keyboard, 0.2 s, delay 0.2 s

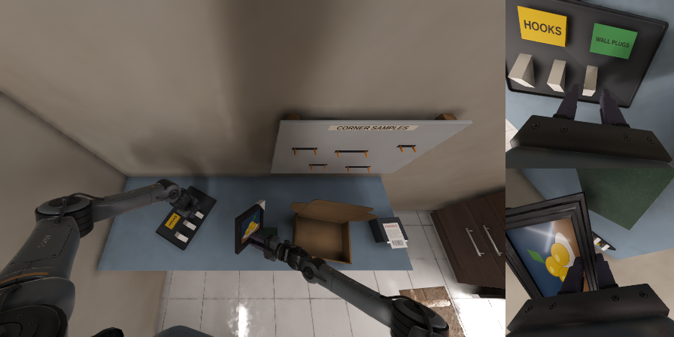R 2 880 85, -85 37 38, -4 67 -74, 26. L -305 944 228, 1 100 0, 49 0 87, 40. Base. Head 15 63. Camera 1007, 0 89 45, 100 0 0

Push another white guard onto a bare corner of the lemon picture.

R> x26 L> f17
